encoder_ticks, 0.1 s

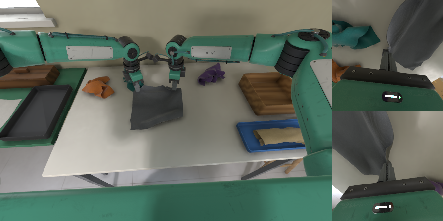R joints 94 22 -104 85 -85 78 -18, 640 -70 85, -1 0 -100, 99 -17 -1, 2. L joints 100 26 -112 88 100 -72 -6, 637 114 86, 0 -1 -100, -91 -42 0, 2. Torso joints 570. Head -3 53. Camera 131 -3 572, 60 -3 -80, -5 -100 0
3116,2297,868,3012,1081,2937,1840,2,3185,2344,769,3054,3184,1230,1976,2,570,2016,2650

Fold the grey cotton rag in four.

3142,2333,882,3040,1098,2961,1818,4,3205,2325,793,3051,3200,1198,1953,3,570,2016,2650
